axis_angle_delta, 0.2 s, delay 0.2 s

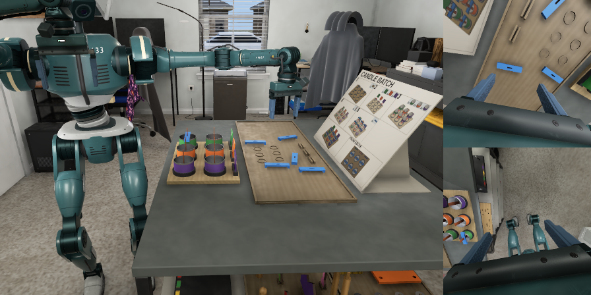R 416 1 275, 0 0 -100, 0 -100 0, 110. L 334 687 107, 0 0 -100, 2 -100 0, 88. Base. Camera 1312 128 430, -88 28 -38, 31 95 0

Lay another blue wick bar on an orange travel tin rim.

right position: 0.0 0.0 0.0; rotation: -0.66 0.71 -0.26 0.1
left position: 0.2 2.3 -5.8; rotation: 0.81 0.09 0.58 0.9
base: 0.0 0.0 0.0
